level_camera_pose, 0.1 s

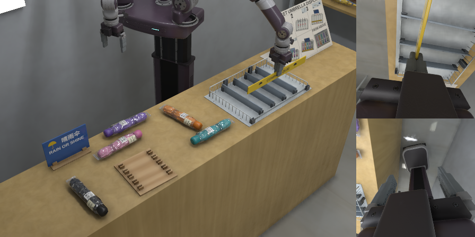R -311 1068 1846, 0 100 0, -88 0 47, 94. L 466 1174 1775, 0 100 1, -64 -1 77, 4. Base. Camera 2277, 0 63 77, 100 1 0
R422767712500600500412500547094 L617793694500600501436499577004 B500500500

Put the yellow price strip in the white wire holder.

R423767711500600500412500547094 L620798686502600502436500577000
